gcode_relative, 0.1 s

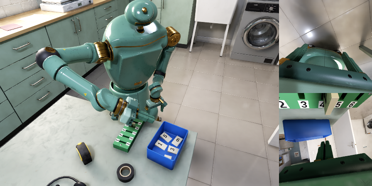R 672 -198 820, 49 75 -44, -84 54 -3, 2. L 347 32 477, 0 0 -100, 0 -100 0, 110. Camera 1109 -470 1349, -71 36 -61, 47 88 -2

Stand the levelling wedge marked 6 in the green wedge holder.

T1 G91 G1 X5.0 Y4.5 Z0.3 A-2.6 B1.1 C4.6 S6.1
T2 G91 G1 X-0.1 Y0.0 Z0.0
